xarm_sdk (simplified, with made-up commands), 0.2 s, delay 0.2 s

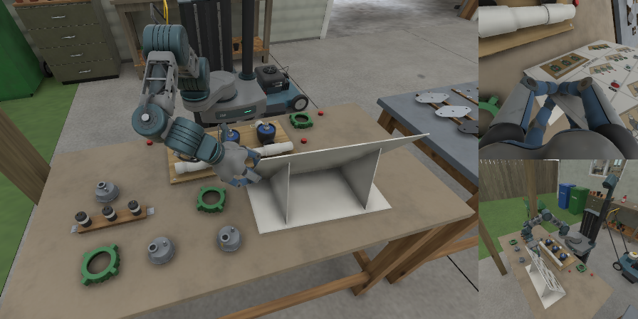R 583 -11 101, -4 66 -75, 92 32 23, 6, tips 0 -15 156, 14 0 156, 0 10 157, -10 0 157. Base. Camera 1021 -173 647, -67 18 -72, 27 96 -1
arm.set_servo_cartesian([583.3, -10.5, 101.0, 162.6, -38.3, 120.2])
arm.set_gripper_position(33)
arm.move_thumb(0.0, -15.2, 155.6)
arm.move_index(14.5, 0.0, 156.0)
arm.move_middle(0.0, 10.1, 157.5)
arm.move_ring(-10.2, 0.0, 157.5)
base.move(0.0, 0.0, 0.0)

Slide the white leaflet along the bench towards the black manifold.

arm.set_servo_cartesian([583.2, -10.1, 101.0, 162.6, -38.3, 120.2])
arm.set_gripper_position(60)
arm.move_thumb(0.0, -18.5, 155.9)
arm.move_index(17.9, 0.0, 156.4)
arm.move_middle(0.0, 13.5, 157.7)
arm.move_ring(-13.7, 0.0, 157.8)
base.move(0.1, 0.0, 0.0)
